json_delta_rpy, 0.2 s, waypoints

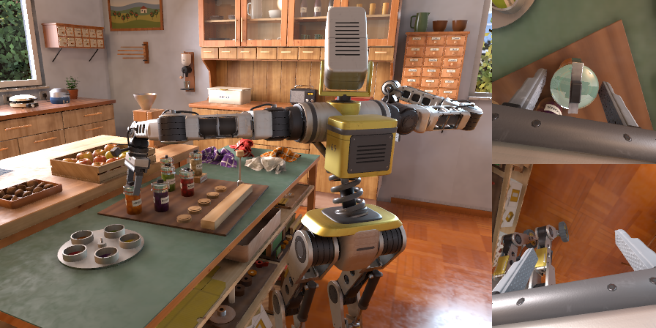R 295 -360 228, 0 0 -100, 0 -100 0, 110. L 317 649 99, -6 20 -98, 96 29 0, 74. Base. Camera -998 619 555, 92 -27 -28, -28 -96 1

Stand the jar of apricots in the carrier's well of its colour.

{"left": {"position": {"x": 0.0, "y": 0.1, "z": -0.1}, "grip": 0.42}, "base": {"forward": 0.0, "left": -0.1, "turn_left": 0.0}}
